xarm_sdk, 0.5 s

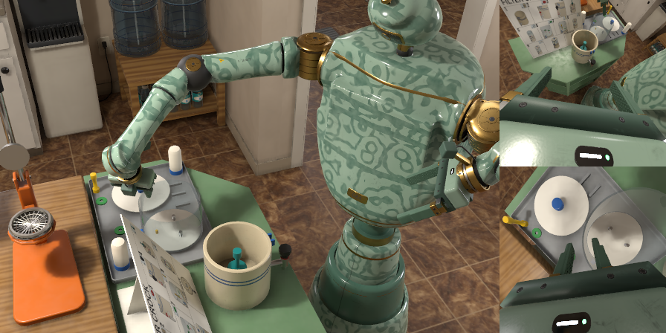R 465 -483 139, -37 -21 -91, -47 88 -1, 34. L 333 200 440, 26 -70 -66, -94 -35 0, 110. Base. Camera 1227 512 1266, -59 -48 -65, -64 77 2
right.set_servo_cartesian([465.3, -482.8, 138.8, -179.6, -25.1, -151.9])
right.set_gripper_position(263)
left.set_servo_cartesian([333.1, 199.8, 440.3, -179.9, -48.3, -69.7])
left.set_gripper_position(850)
base.move(0.0, 0.0, 0.0)

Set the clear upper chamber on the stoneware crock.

right.set_servo_cartesian([464.2, -483.5, 102.0, -179.5, -25.0, -151.9])
left.set_servo_cartesian([333.0, 200.2, 440.3, -179.9, -48.3, -69.7])
base.move(0.2, -0.1, 0.0)
